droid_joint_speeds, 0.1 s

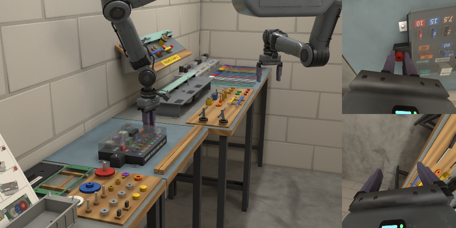R joints 13 0 -4 88 3 -100 2, 504 -218 175, 0 0 -100, 0 100 0, 94. L joints 29 72 -84 99 -38 -22 145, 257 426 58, 0 -1 -100, -66 76 -1, 24. Torso joints 681. Base. Camera -1393 677 610, 94 -20 -29, -21 -98 0

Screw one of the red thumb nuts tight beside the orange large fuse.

[0.00, 0.00, 0.00, 0.00, 0.00, 0.00, 0.00, 0.00, 0.01, 0.00, -0.02, 0.00, 0.00, 0.01, -0.16, 1.00, 0.000, 0.000, 0.000, 0.00]
